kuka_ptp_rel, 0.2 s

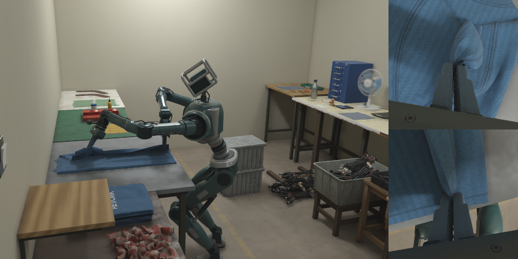R joints 111 -13 -96 100 -72 82 -95, 258 121 851, 5 -10 -99, 42 -90 11, 4. L joints 93 40 -86 70 60 -85 69, 652 355 890, 41 34 -84, 63 -78 -1, 5. Torso joints 244. Base. Camera -256 2297 1639, 14 -95 -29, -99 -15 2

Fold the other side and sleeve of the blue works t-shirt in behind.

R: PTP_REL {A1 -0.45, A2 -2.01, A3 -1.13, A4 -1.25, A5 -0.71, A6 -0.52, A7 0.62}
R: GRIP(2.1)
L: PTP_REL {A1 -1.99, A2 0.91, A3 -0.21, A4 -0.08, A5 -0.98, A6 0.17, A7 3.26}
L: GRIP(1.8)
